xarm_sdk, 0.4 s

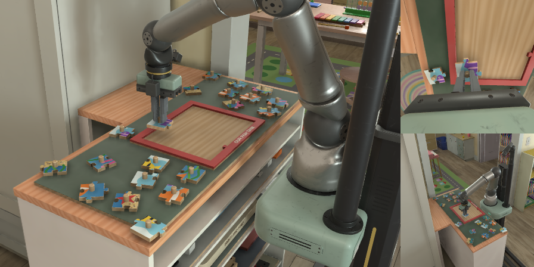R 458 122 76, -1 0 -100, -99 -12 1, 11. Base. Camera -223 1082 643, 44 -77 -46, -86 -51 3
arm.set_servo_cartesian([457.9, 122.0, 75.9, 179.5, -0.2, -83.0])
arm.set_gripper_position(84)
base.move(0.0, 0.0, 0.0)

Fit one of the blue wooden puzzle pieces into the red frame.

arm.set_servo_cartesian([464.9, 139.0, 57.5, 179.8, -0.1, -89.7])
arm.set_gripper_position(0)
base.move(0.0, -0.1, 0.0)
